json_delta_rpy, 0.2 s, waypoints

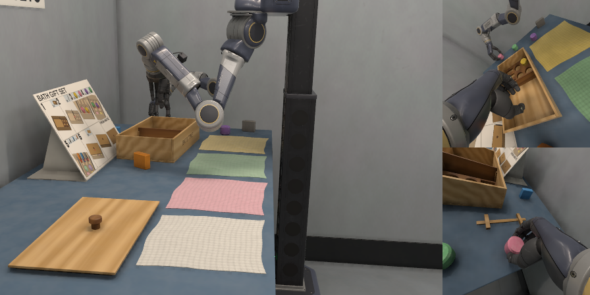R 479 -357 40, -18 19 -96, 64 77 3, 38, tips 15 20 124, 21 73 125, 4 74 125, -12 67 121, -27 69 110. L 372 140 202, 0 0 -100, 1 100 0, 30, tips 15 -24 124, 21 -69 125, 4 -69 125, -12 -70 121, -27 -72 109. Base. Camera 34 1750 475, 8 -96 -26, -100 -8 2

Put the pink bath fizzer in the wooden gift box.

{"right": {"position": {"x": -0.7, "y": 1.3, "z": 26.3}, "rotation": {"roll": -0.1, "pitch": 0.1, "yaw": 0.0}, "grip": 0.24, "thumb": {"thumb_x": 1.7, "thumb_y": 16.5, "thumb_z": -3.7}, "index": {"index_x": -0.7, "index_y": -12.8, "index_z": -3.0}, "middle": {"middle_x": 0.2, "middle_y": -4.2, "middle_z": -0.9}, "ring": {"ring_x": -0.1, "ring_y": 0.4, "ring_z": 0.0}, "little": {"little_x": -0.1, "little_y": -0.2, "little_z": 0.0}}, "left": {"thumb": {"thumb_x": -0.1, "thumb_y": -0.1, "thumb_z": 0.0}, "index": {"index_x": 0.0, "index_y": 0.1, "index_z": 0.0}, "middle": {"middle_x": 0.0, "middle_y": 0.3, "middle_z": 0.0}, "ring": {"ring_x": 0.0, "ring_y": 0.7, "ring_z": 0.0}, "little": {"little_x": -0.1, "little_y": -0.8, "little_z": 0.0}}}
